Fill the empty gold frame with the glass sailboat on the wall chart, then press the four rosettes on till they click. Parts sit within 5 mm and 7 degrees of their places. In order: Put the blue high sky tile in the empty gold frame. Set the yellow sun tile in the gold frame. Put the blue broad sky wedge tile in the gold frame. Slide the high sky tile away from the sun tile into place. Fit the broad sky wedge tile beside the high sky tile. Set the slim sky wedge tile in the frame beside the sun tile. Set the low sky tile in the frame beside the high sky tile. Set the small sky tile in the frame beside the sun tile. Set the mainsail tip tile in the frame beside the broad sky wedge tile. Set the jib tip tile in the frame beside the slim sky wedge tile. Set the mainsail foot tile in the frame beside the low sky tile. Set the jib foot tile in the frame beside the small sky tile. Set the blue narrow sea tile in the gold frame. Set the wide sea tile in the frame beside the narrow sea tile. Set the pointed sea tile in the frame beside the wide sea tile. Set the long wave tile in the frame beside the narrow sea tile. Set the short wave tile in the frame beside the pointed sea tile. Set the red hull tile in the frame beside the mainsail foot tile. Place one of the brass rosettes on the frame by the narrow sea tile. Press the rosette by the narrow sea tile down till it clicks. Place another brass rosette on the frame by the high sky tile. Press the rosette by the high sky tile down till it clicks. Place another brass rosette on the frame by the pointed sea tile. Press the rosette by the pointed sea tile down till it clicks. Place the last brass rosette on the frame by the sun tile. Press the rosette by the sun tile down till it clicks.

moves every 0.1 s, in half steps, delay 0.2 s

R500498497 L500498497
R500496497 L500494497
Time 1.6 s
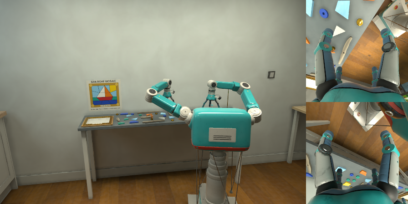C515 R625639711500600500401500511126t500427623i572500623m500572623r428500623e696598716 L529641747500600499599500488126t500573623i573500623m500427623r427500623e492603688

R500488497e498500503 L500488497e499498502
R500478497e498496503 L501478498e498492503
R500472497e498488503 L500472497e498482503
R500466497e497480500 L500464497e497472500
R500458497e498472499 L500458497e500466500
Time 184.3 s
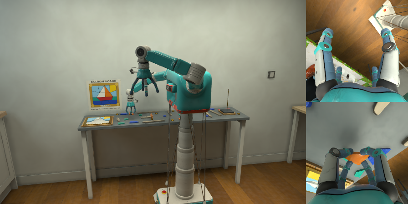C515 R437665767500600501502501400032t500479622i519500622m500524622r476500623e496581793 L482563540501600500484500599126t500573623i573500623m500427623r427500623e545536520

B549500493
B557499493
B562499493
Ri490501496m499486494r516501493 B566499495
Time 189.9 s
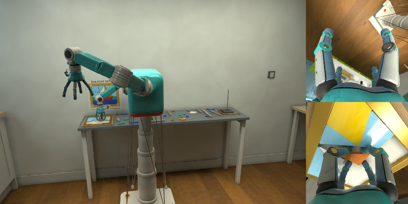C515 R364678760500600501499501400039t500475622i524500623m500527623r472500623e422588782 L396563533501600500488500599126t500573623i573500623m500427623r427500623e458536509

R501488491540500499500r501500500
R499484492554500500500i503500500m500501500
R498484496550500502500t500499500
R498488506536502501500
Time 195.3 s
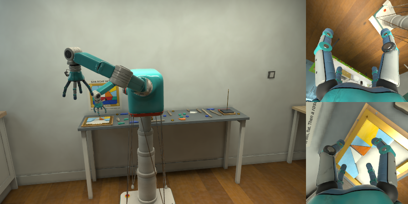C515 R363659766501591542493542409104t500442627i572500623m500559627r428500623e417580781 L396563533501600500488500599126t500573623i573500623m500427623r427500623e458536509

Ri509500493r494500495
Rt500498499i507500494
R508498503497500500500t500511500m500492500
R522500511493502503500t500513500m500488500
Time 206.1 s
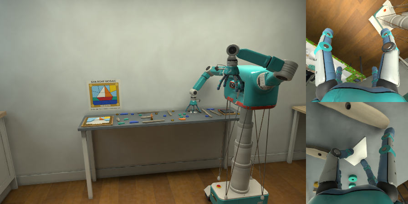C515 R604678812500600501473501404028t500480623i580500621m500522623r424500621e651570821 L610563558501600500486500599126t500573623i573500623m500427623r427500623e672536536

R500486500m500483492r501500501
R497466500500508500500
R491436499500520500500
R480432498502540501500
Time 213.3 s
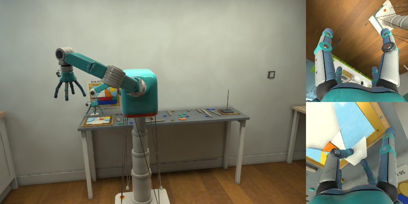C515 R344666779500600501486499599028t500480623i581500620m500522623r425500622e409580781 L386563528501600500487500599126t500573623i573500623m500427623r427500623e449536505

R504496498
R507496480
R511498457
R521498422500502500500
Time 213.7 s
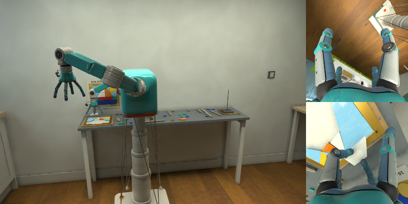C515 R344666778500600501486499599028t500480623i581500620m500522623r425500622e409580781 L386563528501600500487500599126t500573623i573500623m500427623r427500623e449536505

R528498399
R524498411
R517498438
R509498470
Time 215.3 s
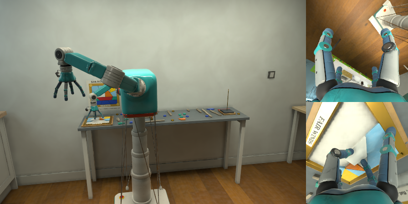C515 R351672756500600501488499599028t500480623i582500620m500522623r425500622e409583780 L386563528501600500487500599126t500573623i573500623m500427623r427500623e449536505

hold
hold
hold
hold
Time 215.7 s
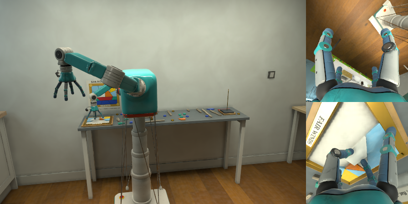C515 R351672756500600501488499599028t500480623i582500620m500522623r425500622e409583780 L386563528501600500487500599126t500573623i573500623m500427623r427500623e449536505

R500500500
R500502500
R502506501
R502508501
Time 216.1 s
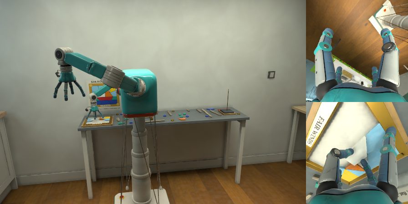C515 R351672756500600501488499599028t500480623i582500619m500522623r425500622e409584780 L386563528501600500487500599126t500573623i573500623m500427623r427500623e449536505

R502508501
R500504503
R501502506
hold
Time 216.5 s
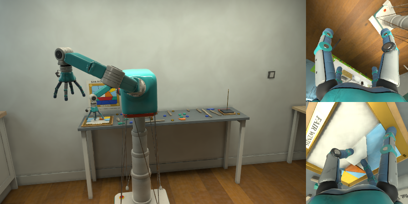C515 R351674757500600501488499599028t500480623i582500619m500522623r425500622e409585779 L386563528501600500487500599126t500573623i573500623m500427623r427500623e449536505

hold
R500496500
hold
hold
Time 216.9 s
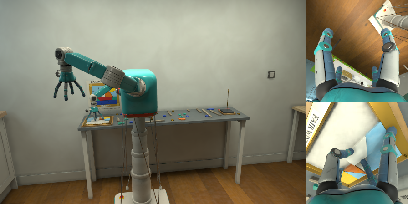C515 R351675757500600501488499599028t500480623i582500619m500522623r425500622e409585780 L386563528501600500487500599126t500573623i573500623m500427623r427500623e449536505

hold
R503498500i503500498r499500499
R503500500t500506497i504500498m500489495r494500497
Rt500497499i509500494m500499498r488500493
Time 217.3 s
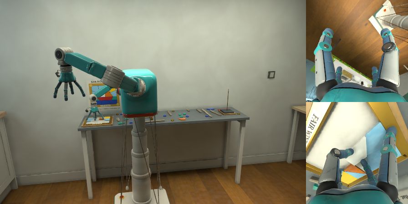C515 R350675757500600501488499599028t500480623i582500619m500522623r425500622e409585779 L386563528501600500487500599126t500573623i573500623m500427623r427500623e449536505

R500498500t500491500i512500491m500507500r481500487
Rt500490500m500509500
R500490500r490500493
R502460501t500497501i503500497
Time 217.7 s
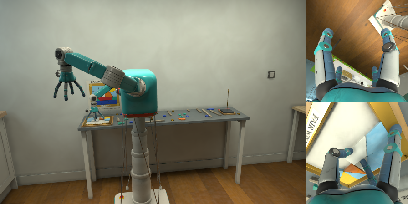C515 R350675757500600501488499599035t500475622i591500613m500524622r411500614e409585779 L386563528501600500487500599126t500573623i573500623m500427623r427500623e449536505

R503424495i502500498r498500498e507448517
R516398477500502500500
R533398457500504500500
R552434431500506500500
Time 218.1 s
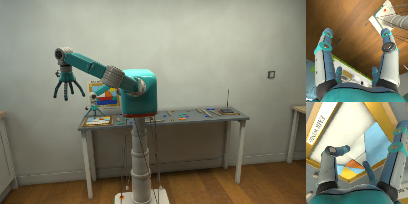C515 R351667757500600501488499599047t500470623i595500609m500530623r404500609e410580781 L386563528501600500487500599126t500573623i573500623m500427623r427500623e449536505

R568476411500506500500
R573496402498506499500
R569498407498506499500
R553498430500506500500
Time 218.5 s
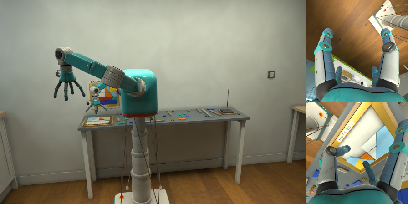C515 R363653740500600501492499600047t500470624i596500608m500530623r404500608e413572784 L386563528501600500487500599126t500573623i573500623m500427623r427500623e449536505

R535498454500504500500
R517498480
hold
hold
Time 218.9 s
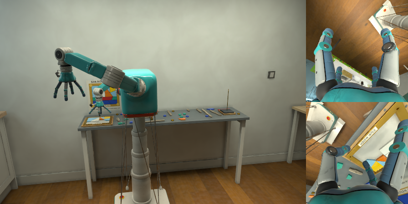C515 R373653727500600501496499600047t500470624i596500608m500530623r404500608e411576783 L386563528501600500487500599126t500573623i573500623m500427623r427500623e449536505

hold
B498500500
B492500500
B486500500
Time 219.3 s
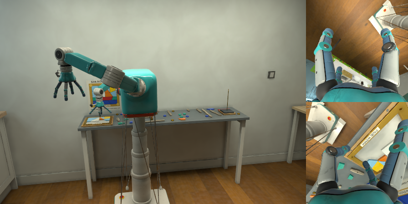C515 R373653727500600501496499600047t500470624i596500608m500530623r404500608e411576783 L386563528501600500487500599126t500573623i573500623m500427623r427500623e449536505

B481500501
B476500501
B470500501
B464500502
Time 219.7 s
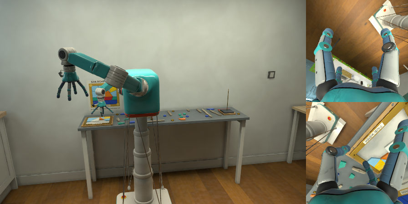C515 R378654728500600501496499600047t500470624i596500608m500530623r404500608e416576784 L391563528501600500487500599126t500573623i573500623m500427623r427500623e454536506

B459500502
B455500502
B450500503
B445500503
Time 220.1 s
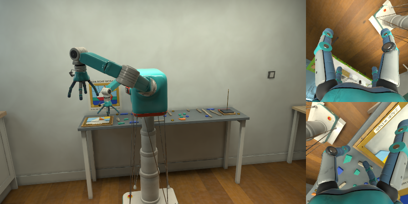C515 R393654730500600501495499600047t500470624i596500608m500530623r404500608e431576786 L406563530501600500487500599126t500573623i573500623m500427623r427500623e469536508

B441500503
B438500503
B435500503
B432500503
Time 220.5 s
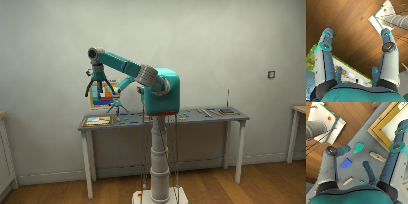C515 R419654733500600501495499600047t500470624i596500608m500530623r404500608e460575789 L433563534501600500486500599126t500573623i573500623m500427623r427500623e500536512

B429500503
B429500502
B426500502
B425500503
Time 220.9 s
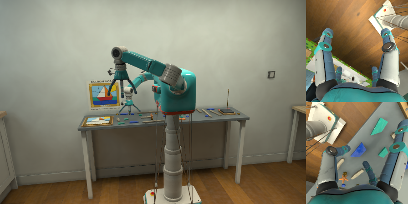C515 R443654736500600501494499600047t500470624i596500608m500530623r404500608e481576792 L459563537501600500486500599126t500573623i573500623m500427623r427500623e522536515

B426500503
B425500503
B424500503
B426500503
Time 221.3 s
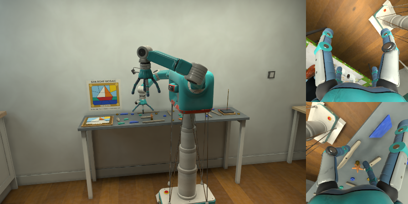C515 R475653740500600501494499600047t500470624i596500608m500530623r404500608e512576797 L491563541501600500485500599126t500573623i573500623m500427623r427500623e554536520

B428500503
B430500503
B431500504
B433499504
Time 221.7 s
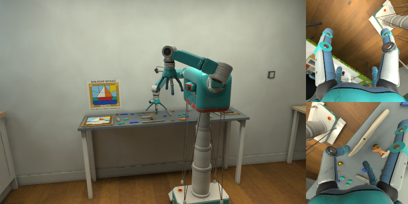C515 R510653746500600501494499600047t500470624i596500608m500530623r404500608e551576803 L527563546501600500485500599126t500573623i573500623m500427623r427500623e594536526

B437499503
B440500502
R500498500 B444500501
B448500502
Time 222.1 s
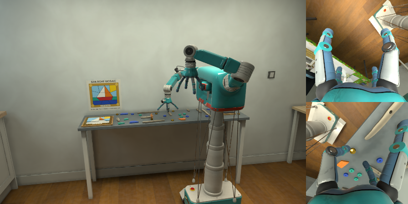C515 R537653749500600501493499600047t500470624i596500608m500530623r404500608e577576807 L556563550501600500484500599126t500573623i573500623m500427623r427500623e622536530

B453500502
B458500502
B463500502
B468500503
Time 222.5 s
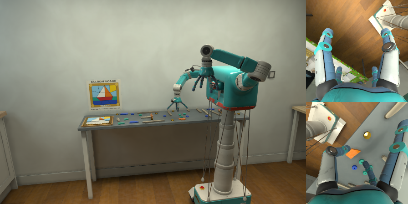C515 R559653753500600501493499600047t500470624i596500608m500530623r404500608e597575810 L577563554501600500484500599126t500573623i573500623m500427623r427500623e643536533

B473500503
B478500502
B484500502
B491500502
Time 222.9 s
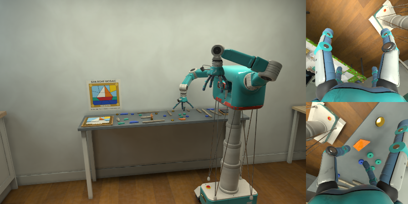C515 R570653754500600501493499600047t500470624i596500608m500530623r404500608e606575811 L589563555501600500484500599126t500573623i573500623m500427623r427500623e653536535

B496500501
hold
hold
hold
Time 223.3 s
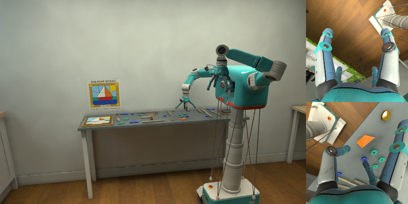C515 R574653755500600501492499600047t500470624i596500608m500530623r404500608e611575812 L594563556501600500484500599126t500573623i573500623m500427623r427500623e658536536

hold
hold
R485522507t500502499m500498500
R472546515500502500500t500505498i499500501m500495499r500500501
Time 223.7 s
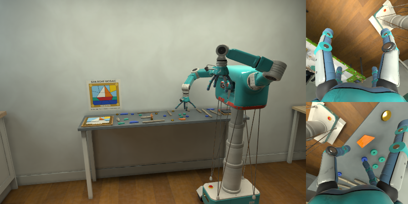C515 R574653755500600501492499600047t500470624i596500608m500530623r404500608e611575812 L594563556501600500483500599126t500573623i573500623m500427623r427500623e658536536

R466558520t500501500i501500500m500498501
R468552517500502500500t500503499i499500501m500496499r501500501
R482532512t500499501i500500499m500501501r501500500
hold
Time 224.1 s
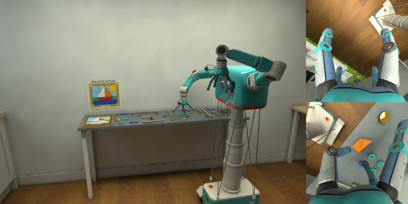C515 R568663758500600501493499600041t500473623i597500608m500527623r403500608e609582809 L594563556501600500484500599126t500573623i573500623m500427623r427500623e658536536

Ri502500498r499500499
Ri502500498m500501500r499500500
Ri502500498r499500500
hold
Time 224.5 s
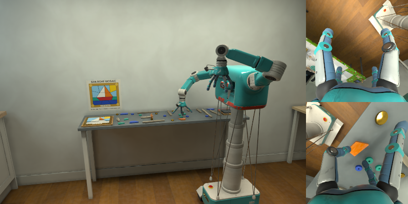C515 R567666759500600501494499600042t500472623i594500611m500528623r405500608e609583809 L594563556501600500484500599126t500573623i573500623m500427623r427500623e658536536

hold
R505508503500506500500i502500498
R509522509500510500500
R508540506i502500498
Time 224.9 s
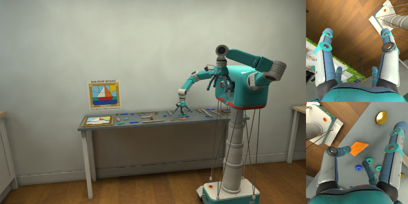C515 R567666759500600501494499600043t500472623i593500612m500528623r403500608e609583809 L594563556501600500483500599126t500573623i573500623m500427623r427500623e658536536

R505550503i502500498
R502544501i504500496
R502530501
R501514498
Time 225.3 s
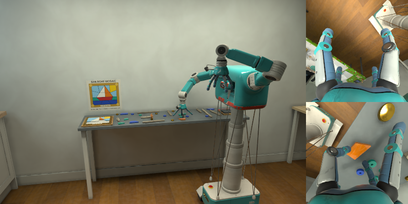C515 R568674760501600501498499600043t500472623i591500613m500528623r403500608e610587808 L594563556501600500484500599126t500573623i573500623m500427623r427500623e658536536

hold
hold
hold
hold
Rt500505500m500495500
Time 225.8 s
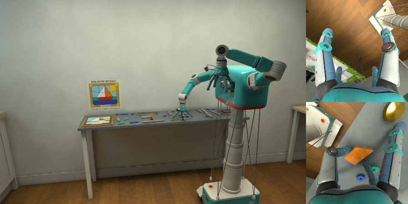C515 R568678760500600501498499600043t500472623i592500612m500528623r403500608e610590807 L594563556501600500483500599126t500573623i573500623m500427623r427500623e658536536

hold
Rt500505500m500495500
Rt500505500m500495500
Rt500505500m500495500
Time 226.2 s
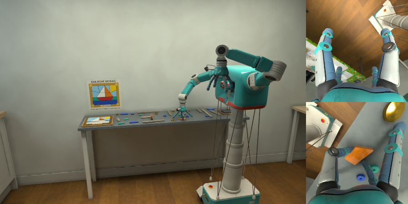C515 R568678760500600501498499600035t500476623i592500612m500525623r403500608e610590807 L594563556501600500484500599126t500573623i573500623m500427623r427500623e658536536

Rm500495500
Rt500503498m500496498
Rt500506497i503500498m500491496r502500502
Rt500508497i501500499m500489496r504500503
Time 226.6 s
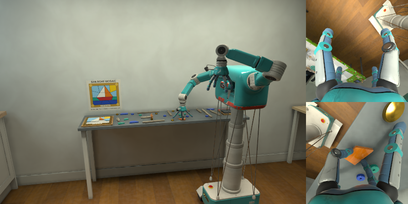C515 R568678760500600501498499600029t500479624i592500612m500522624r403500608e610590807 L594563556501600500484500599126t500573623i573500623m500427623r427500623e658536536

Rt500507498i499500501m500489496r505500504
Rt500508497i497500503m500488495r505500504
Rt500509496i495500504m500487494r505500504
Rm500485493r505500504
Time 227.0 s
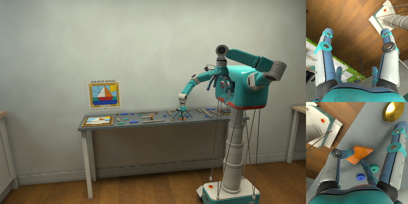C515 R568678760500600501498499600024t500482623i592500612m500519623r408500612e610590807 L594563556501600500484500599126t500573623i573500623m500427623r427500623e658536536

Rt500510495i496500503m500484492r506500504
Rt500511495i497500502m500483492r506500504
hold
Ri497500502r505500503
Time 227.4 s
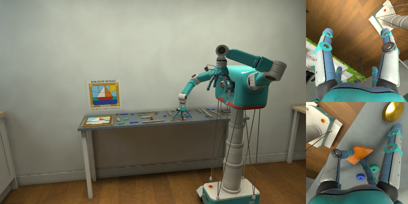C515 R568678760500600501498499600024t500482623i588500615m500519623r413500616e610590807 L594563556501600500484500599126t500573623i573500623m500427623r427500623e658536536

Ri497500502
hold
Ri498500501r503500501
hold
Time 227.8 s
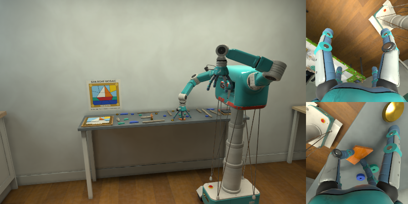C515 R568678760500600501498499600024t500482623i585500618m500519623r418500619e610590807 L594563556501600500484500599126t500573623i573500623m500427623r427500623e658536536

Ri499500501r503500501
Ri497500501r504500502
hold
Ri499500500r502500501
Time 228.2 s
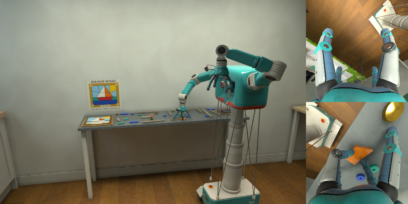C515 R568678760500600501498499600024t500482623i583500619m500519623r422500621e610590807 L594563556501600500484500599126t500573623i573500623m500427623r427500623e658536536

R502498501i497500501
R502494501i496500502
R502488501
R500482500
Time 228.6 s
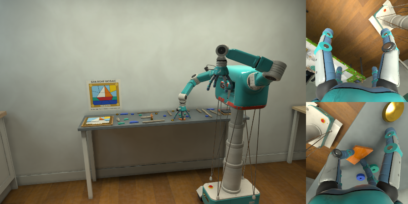C515 R568678760500600501498499600024t500482623i580500620m500519623r425500622e610590807 L594563556501600500484500599126t500573623i573500623m500427623r427500623e658536536

R498464503500492500500
R495434511500476500500
R488432523500452500500
R483462537500426500500e501454513
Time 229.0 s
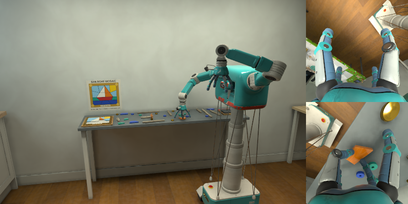C515 R568674760500600501496499600024t500482623i576500622m500519623r425500622e610588808 L594563556501600500484500599126t500573623i573500623m500427623r427500623e658536536

R479488544498408499500
R477496550500400497500
R476498551500398497500
R477498550500398500500
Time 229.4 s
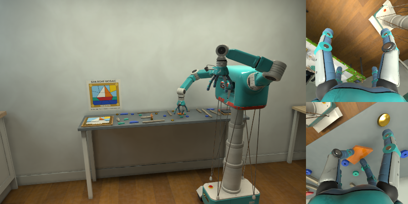C515 R564665767500600501449499586024t500482623i576500622m500519623r425500622e610578811 L594563556501600500484500599126t500573623i573500623m500427623r427500623e658536536

R477498550500398500500
R476498551498396499500
R477498550500396497500
R478498551501394498500
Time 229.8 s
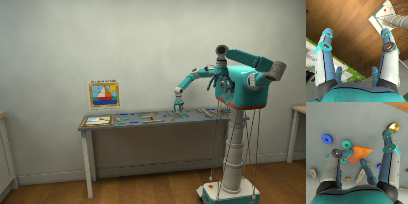C515 R559665778500600501404500527024t500482623i576500622m500519623r425500622e611575812 L594563556501600500484500599126t500573623i573500623m500427623r427500623e658536536

R477498550500396500500
R476498551500396500500e497496498
R477498550500396500500e489498495
R475496549501396498500
